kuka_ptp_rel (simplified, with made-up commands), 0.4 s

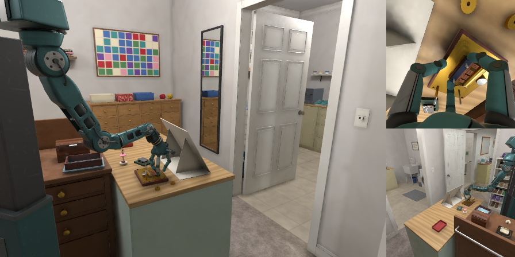R joints 19 20 76 -19 -61 -149, 521 -189 45, 0 0 -100, -69 72 0, 58, tips 0 -18 153, 41 24 153, -40 23 153. Torso joints 813. Base. Camera -525 -694 545, 93 29 -23, 30 -96 1

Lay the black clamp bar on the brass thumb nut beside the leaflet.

PTP_REL {A1 -0.02, A2 -0.13, A3 1.68, A4 0.25, A5 -1.45, A6 -0.55}
GRIP(42.6)
